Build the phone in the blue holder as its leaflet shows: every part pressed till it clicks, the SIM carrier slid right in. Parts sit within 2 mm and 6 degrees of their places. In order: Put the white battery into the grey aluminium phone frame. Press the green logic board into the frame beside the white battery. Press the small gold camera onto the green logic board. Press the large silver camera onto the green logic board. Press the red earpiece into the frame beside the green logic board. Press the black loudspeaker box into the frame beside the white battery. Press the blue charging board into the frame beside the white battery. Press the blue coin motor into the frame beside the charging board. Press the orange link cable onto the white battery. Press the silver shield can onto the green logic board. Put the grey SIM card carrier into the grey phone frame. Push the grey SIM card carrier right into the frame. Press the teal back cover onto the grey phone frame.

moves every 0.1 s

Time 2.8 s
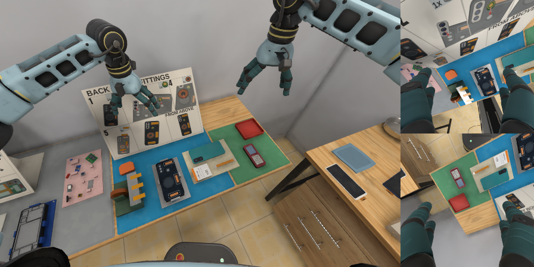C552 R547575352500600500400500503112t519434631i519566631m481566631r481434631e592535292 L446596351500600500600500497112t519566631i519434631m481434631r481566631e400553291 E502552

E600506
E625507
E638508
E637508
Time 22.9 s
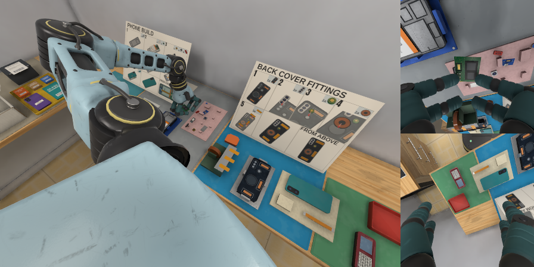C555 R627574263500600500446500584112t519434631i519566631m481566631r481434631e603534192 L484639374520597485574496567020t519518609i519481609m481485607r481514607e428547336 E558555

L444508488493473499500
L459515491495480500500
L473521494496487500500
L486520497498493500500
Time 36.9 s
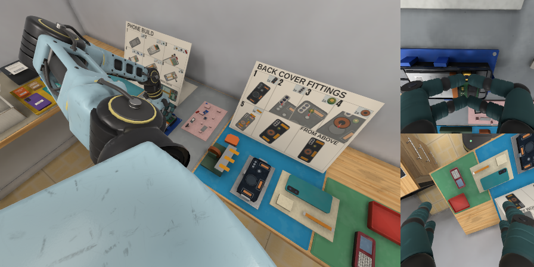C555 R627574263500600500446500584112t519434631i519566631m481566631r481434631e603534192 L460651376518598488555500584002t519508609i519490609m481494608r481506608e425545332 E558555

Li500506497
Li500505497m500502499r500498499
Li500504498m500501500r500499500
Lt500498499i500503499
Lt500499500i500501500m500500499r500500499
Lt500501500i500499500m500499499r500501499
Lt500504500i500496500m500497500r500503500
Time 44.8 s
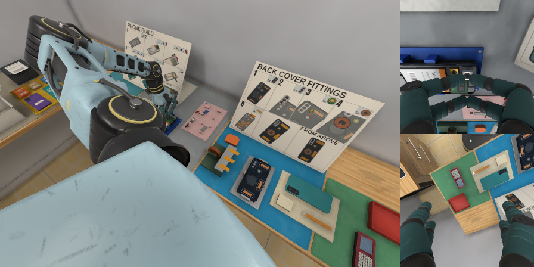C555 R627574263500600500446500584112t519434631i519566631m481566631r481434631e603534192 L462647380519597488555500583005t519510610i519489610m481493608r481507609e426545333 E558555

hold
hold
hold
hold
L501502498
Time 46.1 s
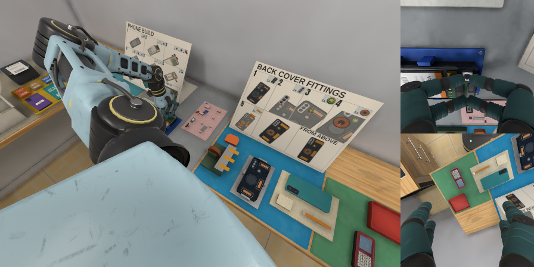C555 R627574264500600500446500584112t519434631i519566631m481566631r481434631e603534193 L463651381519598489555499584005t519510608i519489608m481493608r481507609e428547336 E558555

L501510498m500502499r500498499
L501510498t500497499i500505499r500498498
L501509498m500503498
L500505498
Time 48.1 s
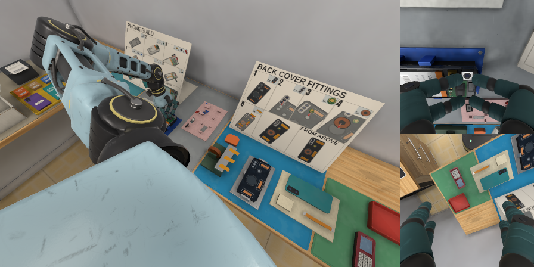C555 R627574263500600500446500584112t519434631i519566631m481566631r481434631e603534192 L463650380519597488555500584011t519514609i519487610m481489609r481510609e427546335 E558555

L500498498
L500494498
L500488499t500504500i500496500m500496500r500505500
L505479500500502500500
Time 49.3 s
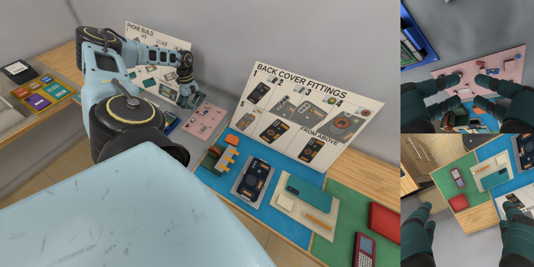C555 R627574263500600500446500584112t519434631i519566631m481566631r481434631e603534192 L493642385516596477581501559018t519517609i519483610m481483609r481517609e441554345 E558555

L519525502
L507522500
L502515500501501500500
L500507499
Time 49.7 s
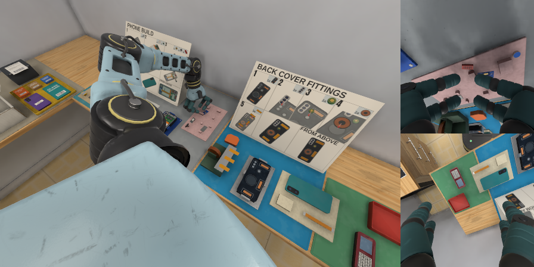C555 R627574263500600500446500584112t519434631i519566631m481566631r481434631e603534192 L499650386516596475584500554018t519517609i519483610m481483609r481517609e449559348 E558555

hold
hold
hold
L500504499
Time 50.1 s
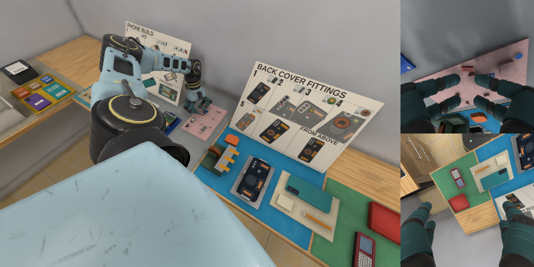C555 R627574263500600500446500584112t519434631i519566631m481566631r481434631e603534192 L499651386516596475584500554018t519517609i519483610m481483609r481517609e449559348 E558555

L500508498
L500510498
L500508498
L499506499
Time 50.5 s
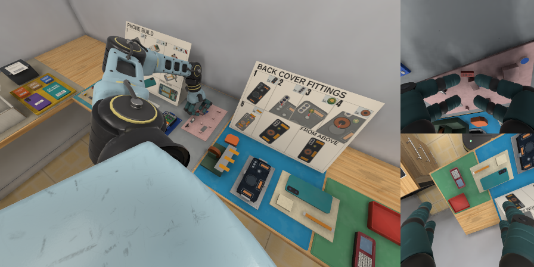C555 R627574263500600500446500584112t519434631i519566631m481566631r481434631e603534192 L499654386516596475584500554018t519517609i519483610m481483609r481517609e450560348 E558555

L499504499t500495499i500506499m500505500r500495500
hold
Lt500495499m500505500
Lt500495500i500504500m500505500r500495500
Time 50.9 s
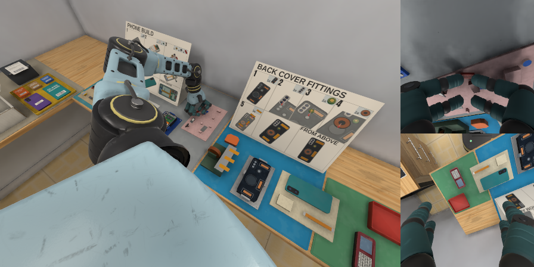C555 R627574263500600500446500584112t519434631i519566631m481566631r481434631e603534192 L499655386516596476584500554009t519513609i519488609m481488609r481513609e451561348 E558555

Lt500499500i500501499m500501499r500499499
L500500498t500498498i500504497m500503498r500497498
hold
Lt500497499i500505498
L500499499t500497499i500505498m500502499r500498499
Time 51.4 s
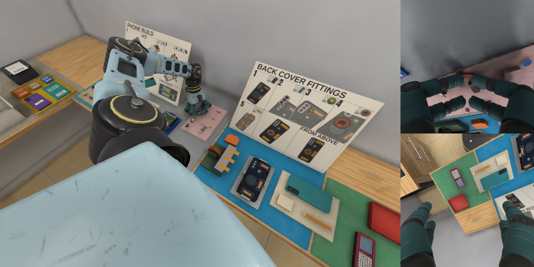C555 R627574263500600500446500584112t519434631i519566631m481566631r481434631e603534192 L499655386515596476584500554009t519513609i519488609m481491607r481510607e451561348 E558555

L500496499
L500492499
L499483499i500504498m500499501r500501501
L497474498500502500500t500498499
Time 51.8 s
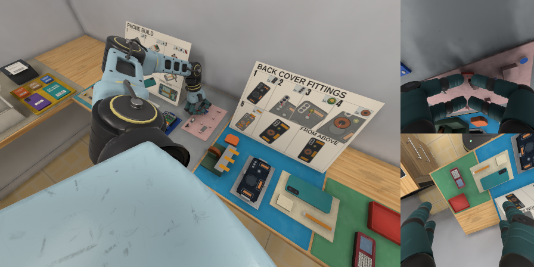C555 R627574263500600500446500584112t519434631i519566631m481566631r481434631e603534192 L499653386516596476584500554009t519513609i519488609m481492607r481509607e450560348 E558555

L490465496500509500500
L482462494500517500500
L471471491500526500500
L464483489499534500500
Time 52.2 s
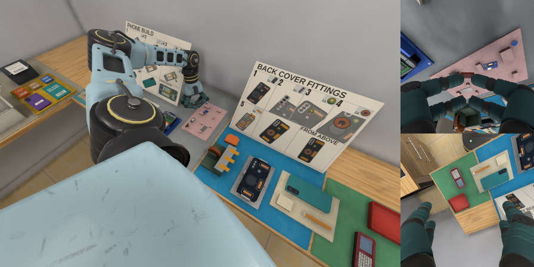C555 R627574263500600500446500584112t519434631i519566631m481566631r481434631e603534192 L493641385511596474592500538009t519513609i519488610m481491608r481510607e443555346 E558555

L459493488499538500500t500497498m500501499r500499499
L458498488499540500500i500505497
L457499488499540500500t500496498m500502499r500498499
L457500487500539501500
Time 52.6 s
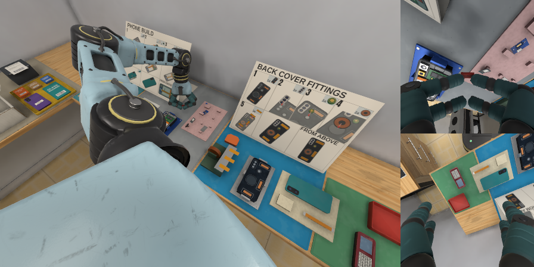C555 R627574263500600500446500584112t519434631i519566631m481566631r481434631e603534192 L478640381498596471600499491009t519513609i519488610m481491607r481509607e437552343 E558555

L460501488500536501500r500499500e484493490
L464505489500533500500i500506496e485495491
L472512491500526500500
L481517494500518500500
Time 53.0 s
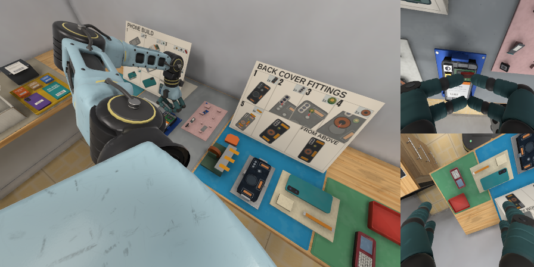C555 R627573263500600500446500584112t519434631i519566631m481566631r481434631e603534192 L465641377486596475588500452008t519512609i519488610m481492607r481508607e432549339 E558555

L490518496500510501500
L496513498t500498498i500505497m500499501r500501501
L499507498500501500500i500504497m500498501r500502501
hold
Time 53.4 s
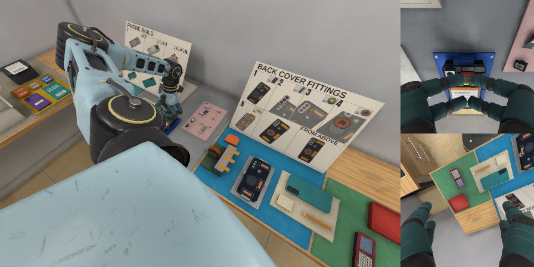C555 R627574263500600500446500584112t519434631i519566631m481566631r481434631e603534192 L462647377483596476583500444009t519512609i519488610m481492607r481509607e433550340 E558555

Lt500498499
hold
hold
L500503499
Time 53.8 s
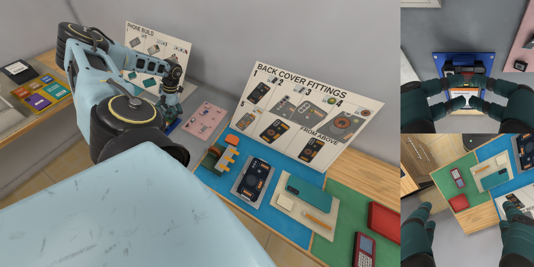C555 R627574263500600500446500584112t519434631i519566631m481566631r481434631e603534192 L463647377484596476583500444009t519513609i519488609m481491608r481510608e433550340 E558555

L500505499
L499506499
L499505499
L499506498
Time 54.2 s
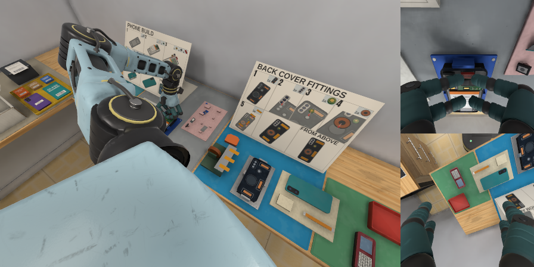C555 R627574263500600500446500584112t519434631i519566631m481566631r481434631e603534192 L462649377484596476583500445009t519513609i519488609m481491608r481510608e434551340 E558555

L500507497
L499507497
L499509497
L499509498
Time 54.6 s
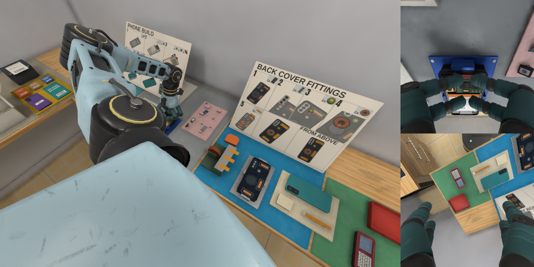C555 R627574263500600500446500584112t519434631i519566631m481566631r481434631e603534193 L462651377484596477583500445009t519512608i519487608m481491608r481510608e435551342 E558555

L499510498m500501500r500499500
Lt500497500i500505499m500501499r500499499
L498508498i500506499r500498499
L499504499m500501499
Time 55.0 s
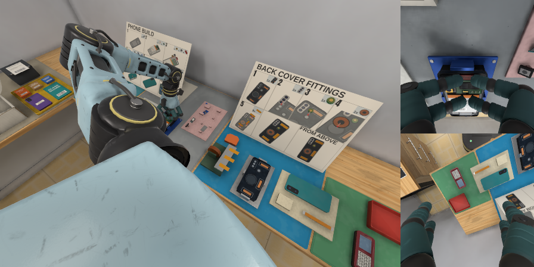C555 R627574264500600500446500584112t519434631i519566631m481566631r481434631e603534193 L462651378485596478583500445009t519512607i519487607m481491607r481509607e435551342 E558555

L499500500
L499498500
L500497500
L500497499
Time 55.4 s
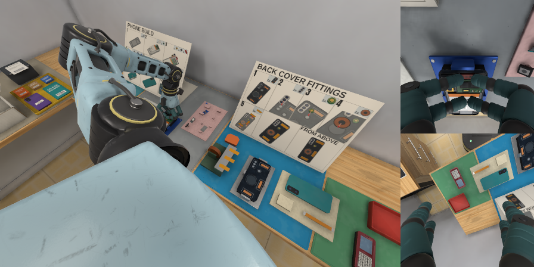C555 R627574263500600500446500584112t519434631i519566631m481566631r481434631e603534192 L462650377484596476583500444009t519512609i519488609m481492607r481508607e434551341 E558555

hold
L500498499
Lt500497498i500504498m500499501r500501501
Lr500502501
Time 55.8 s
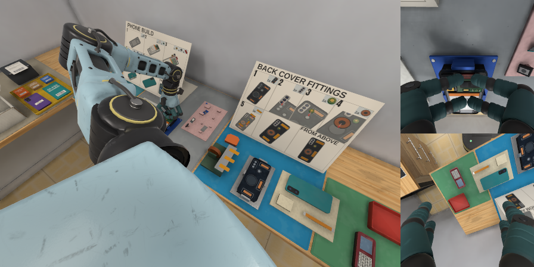C555 R627574263500600500446500584112t519434631i519566631m481566631r481434631e603534192 L463650377484596476583500444009t519512609i519488610m481492607r481508607e435551341 E558555

Lt500498499i500503499r500501501
Lt500499500i500501500r500500499
Lt500501500i500499500m500499499r500500499
Lt500504500i500496500m500497500r500502500
Lr500503500
Lt500502500i500498500m500496501r500505501
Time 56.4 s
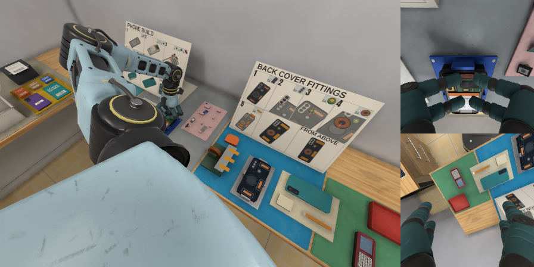C555 R627574263500600500446500584112t519434631i519566631m481566631r481434631e603534192 L463650377484596476583500444015t519516610i519485610m481489607r481511607e434551341 E558555

Li500500499m500496501r500504501
L500494498m500497501
L500488498500498500500i500500499m500497501r500503501
L504483497499492500500r500502501
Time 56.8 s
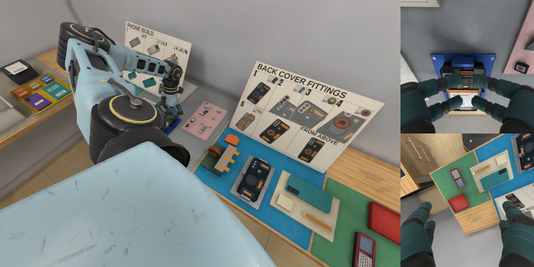C555 R627574263500600500446500584112t519434631i519566631m481566631r481434631e603534192 L463647376484596476584500446014t519515610i519485609m481485608r481515608e434550340 E558555

L508481496499484501500i500499500
L513485494498474501500r500501501
L516490493498467501500
L518496492497462500500
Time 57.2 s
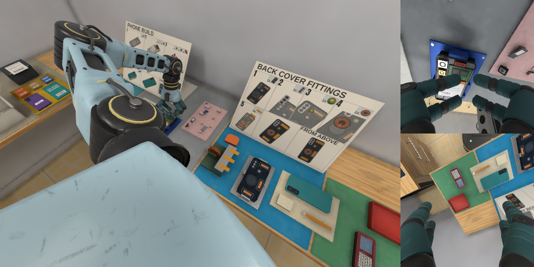C555 R627574263500600500446500584112t519434631i519566631m481566631r481434631e603534192 L468643375492595470597500475015t519515610i519484609m481485609r481516609e433549340 E558555

L520498491496459500500
L521499490496457500500
L521499490496457500500
L520499490497457499500e492499495
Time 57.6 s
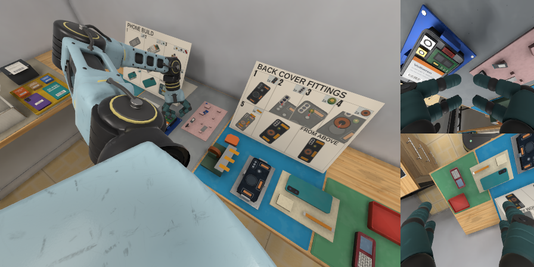C555 R627574263500600500446500584112t519434631i519566631m481566631r481434631e603534192 L476643372509593466596500527015t519515610i519484609m481484609r481516609e432549339 E558555

L520499490497457498500
L521499489497457498500
L520500489497458497500
L519501489498460497500
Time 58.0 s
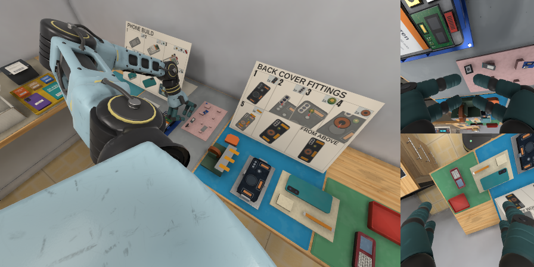C555 R627574263500600500446500584112t519434631i519566631m481566631r481434631e603534192 L484643369528592473570500572015t519515610i519484609m481484609r481516609e429547336 E558555

L517503490498464497500
L514506492498470498500
L511510494499477498500
L506512496500486499500
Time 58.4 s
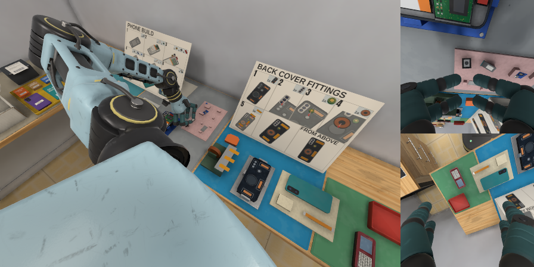C555 R627574263500600500446500584112t519434631i519566631m481566631r481434631e603534192 L489646367539591483540500592015t519515610i519484609m481484609r481516609e427545335 E558555

L503511497
L500507498
hold
hold
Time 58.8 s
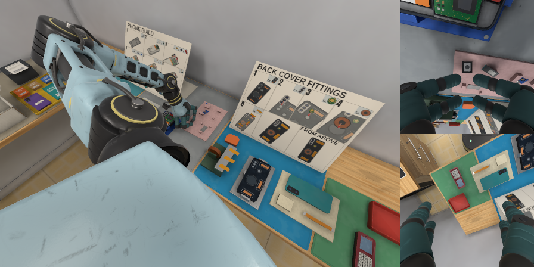C555 R627574263500600500446500584112t519434631i519566631m481566631r481434631e603534192 L489648366539591484537500593015t519515610i519484609m481484609r481516609e428546335 E558555

L500499499
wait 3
L500504499
L500508498501500501500
L500510498
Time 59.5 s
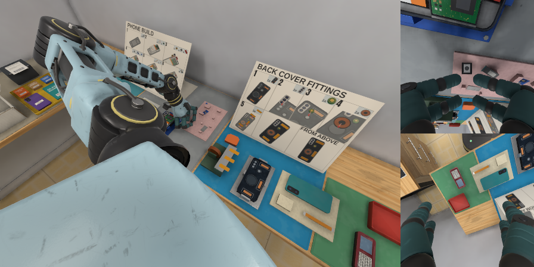C555 R627574263500600500446500584112t519434631i519566631m481566631r481434631e603534192 L489650366539591484538500593015t519515610i519484609m481484609r481516609e428546336 E558555

L500509498
L500506499500500501500
L500504499t500494499i500505500m500505500r500495500
hold
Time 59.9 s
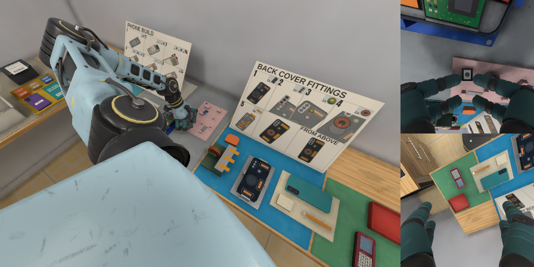C555 R627574263500600500446500584112t519434631i519566631m481566631r481434631e603534192 L489652366538591484538500593014t519514609i519485609m481485609r481515609e430547337 E558555

Li500505500r500495500
Lt500495500i500500499m500505500r500495500
L500500499t500501500i500499500m500505501r500495500
Lt500501500r500495500
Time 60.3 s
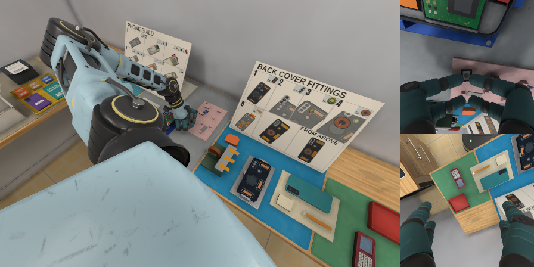C555 R627574263500600500446500584112t519434631i519566631m481566631r481434631e603534192 L489653366538591485537500593006t519510610i519487609m481490609r481510609e430548337 E558555

Lm500505500r500495500
Lt500497499i500502499m500501498r500499498
Lt500495498i500504498m500502497r500498497
hold
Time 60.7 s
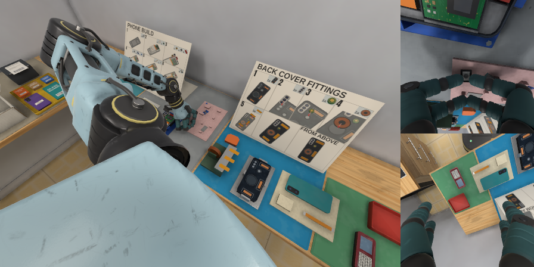C555 R627574263500600500446500584112t519434631i519566631m481566631r481434631e603534192 L489653366538591485538500593006t519509609i519487609m481493609r481507609e430548337 E558555

Li500504498
Li500505497m500502498
L500498499
L500496499
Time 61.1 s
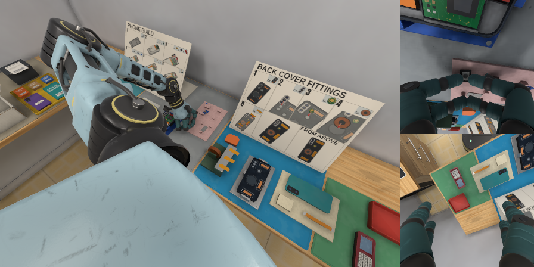C555 R627574263500600500446500584112t519434631i519566631m481566631r481434631e603534192 L489653366538591485538500593006t519509609i519487609m481493608r481506608e430548337 E558555

L500493499
L503491498501500503500
L508490498503500507500
L517492498506501515500
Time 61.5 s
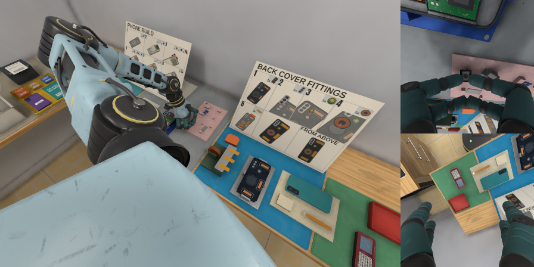C555 R627574263500600500446500584112t519434631i519566631m481566631r481434631e603534192 L491650366535593486538500593006t519509609i519487609m481493608r481506608e430546337 E558555

L524497500508500520500
L524503501509500519500
L519509502508499515500
L511511500505500509500
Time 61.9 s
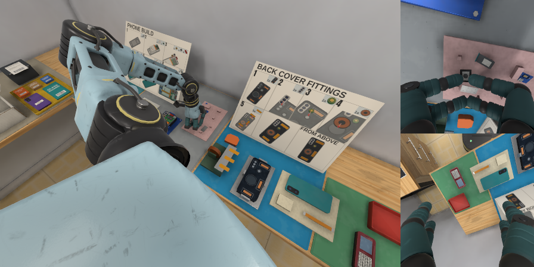C555 R627574263500600500446500584112t519434631i519566631m481566631r481434631e602534192 L497651367513599494538500593006t519509609i519487609m481493608r481506608e436550342 E558555

L504510499
L500507498
L499505498
L500503498
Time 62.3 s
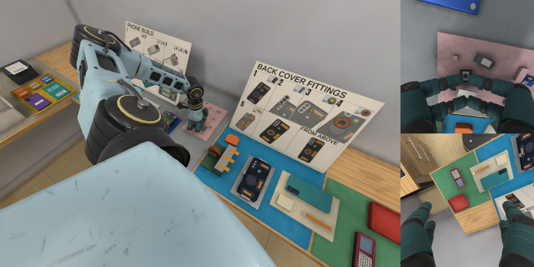C555 R627574263500600500446500584112t519434631i519566631m481566631r481434631e603534192 L499654367510599496538500593006t519509609i519487609m481493608r481506608e438552343 E558555

Lt500498499i500504497m500502499
L500500499t500499500i500501499m500501500r500499500
Lt500501500i500499500m500499500r500501500
Lt500503500i500496500m500497500r500503500
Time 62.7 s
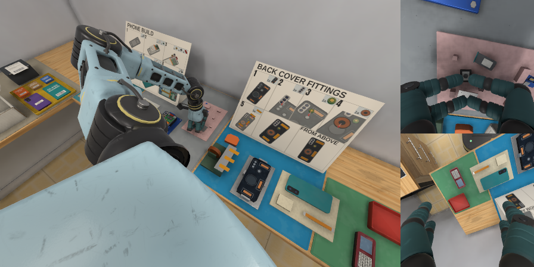C555 R627574263500600500446500584112t519434631i519566631m481566631r481434631e603534192 L499655367510599496538500593006t519509609i519487609m481493608r481507608e438553343 E558555

Lt500506500i500494500m500495500r500506500
Lt500506500i500497500m500493500r500508500
Li500500499m500494501r500507501
Li500502500m500495501
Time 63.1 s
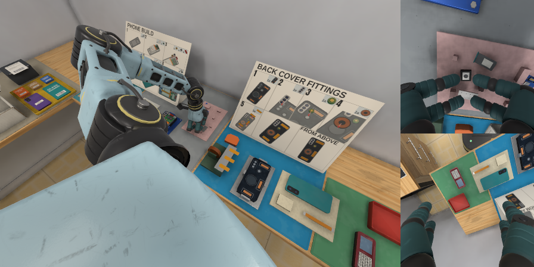C555 R627574263500600500446500584112t519434631i519566631m481566631r481434631e603534192 L499655367510599496538500593016t519515609i519483609m481487608r481514608e439553343 E558555

hold
L500497499i500501500
L500495499
L499491499500501500500
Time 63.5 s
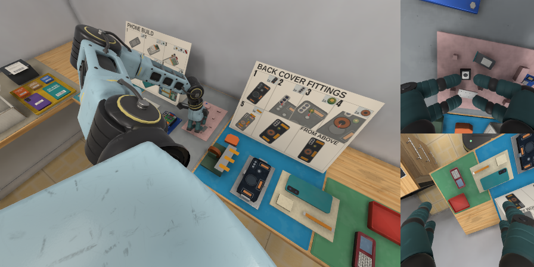C555 R627574263500600500446500584112t519434631i519566631m481566631r481434631e603534192 L499654367510599496538500592015t519516609i519484609m481484609r481516609e438552343 E558555

L499488498500505500500
L498490498500513499500
L497493498499522498500t500501500i500499500m500499500r500501500
L495497498499530498500
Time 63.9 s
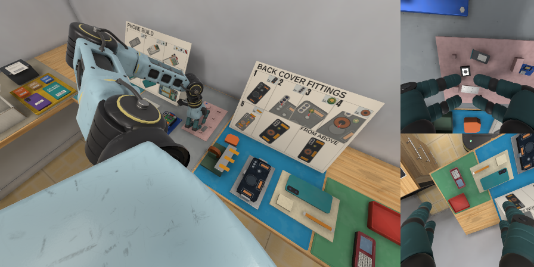C555 R627574263500600500446500584112t519434631i519566631m481566631r481434631e603534192 L498651367510599494550500586016t519516609i519484609m481484609r481516609e437551342 E558555

L494499497498536498500
L494499497498539498500
L495499497497541498500
L495499497497541498500
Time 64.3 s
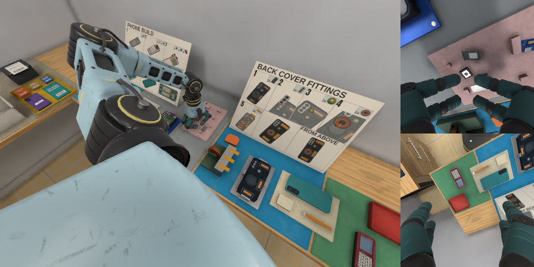C555 R627574263500600500446500584112t519434631i519566631m481566631r481434631e603534192 L496651366508599487583500555017t519517609i519483609m481483609r481516609e437551343 E558555

L494499497497541499500
L494499497497541499500
L494499497497540500500
L495500496497538500500
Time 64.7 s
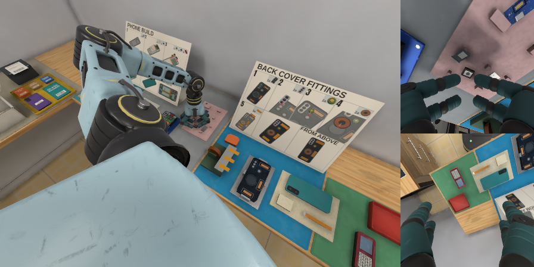C555 R627574263500600500446500584112t519434631i519566631m481566631r481434631e603534192 L494651365500598480600500502017t519517609i519483609m481483609r481517609e439553344 E558555

L495500497498534500500
L496499497498528500500
L497499498499522500500
L498499498499515500500
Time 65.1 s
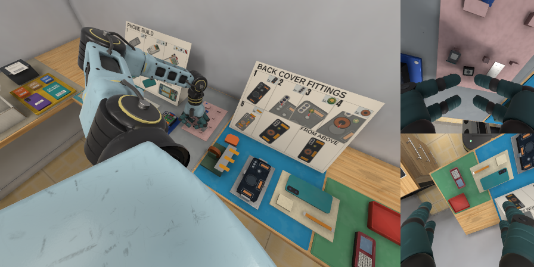C555 R627574263500600500446500584112t519434631i519566631m481566631r481434631e603534192 L493651364494598479596500471017t519517609i519483609m481483609r481517609e441554344 E558555

L499499498499510500500
L499499498
hold
hold
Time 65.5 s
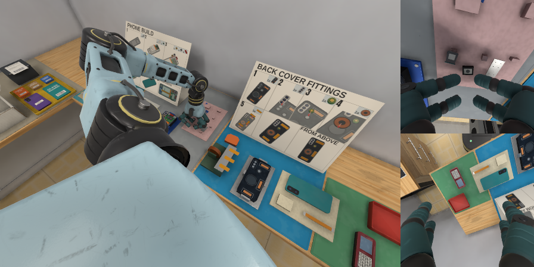C555 R627574263500600500446500584112t519434631i519566631m481566631r481434631e603534192 L492651364492597479593499463017t519517609i519483609m481483609r481517609e441554345 E558555

L499504497501501500500
L499508496501502500500
L499510496
L500509497500501500500
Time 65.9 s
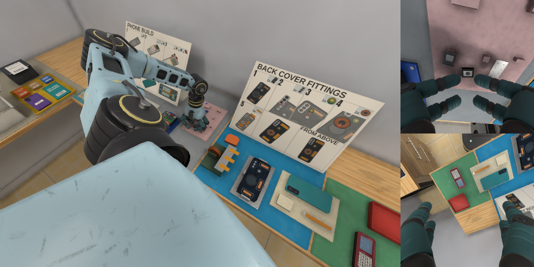C555 R627574263500600500446500584112t519434631i519566631m481566631r481434631e603534192 L492653363491597479592500461017t519517609i519483609m481483609r481517609e442555345 E558555

L500506499
L500504499t500495500i500505500m500505500r500495500
hold
Lt500495500i500505500m500505500
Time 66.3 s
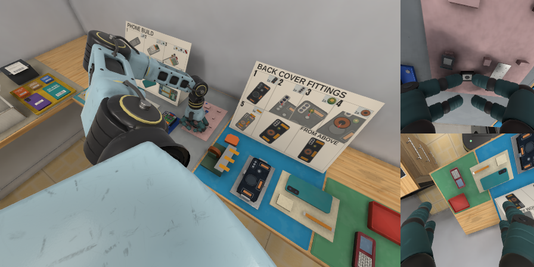C555 R627574263500600500446500584112t519434631i519566631m481566631r481434631e603534192 L492655363491597479592500461011t519513609i519486609m481486609r481514609e442556345 E558555

Lt500497500m500505500r500495500
Lt500501500i500499500m500505500r500495500
Lt500501500i500499500m500505500r500495500
Lm500505500r500495500
